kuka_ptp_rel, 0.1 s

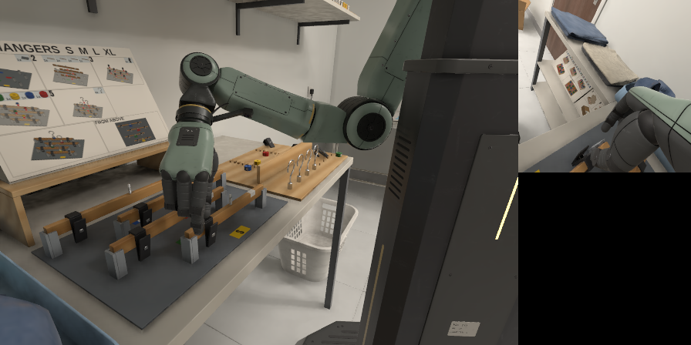R joints -97 15 96 38 -102 -71, -103 448 92, 0 0 -100, -100 0 0, 19, tips 20 30 148, 20 83 150, 8 52 89, -13 48 80. Torso joints 683. Base. Camera -544 335 346, 93 3 -36, 3 -100 2

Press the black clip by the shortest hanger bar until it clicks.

PTP_REL {A1 0.05, A2 -0.08, A3 -0.89, A4 -0.11, A5 0.68, A6 -0.60}
GRIP(18.5)
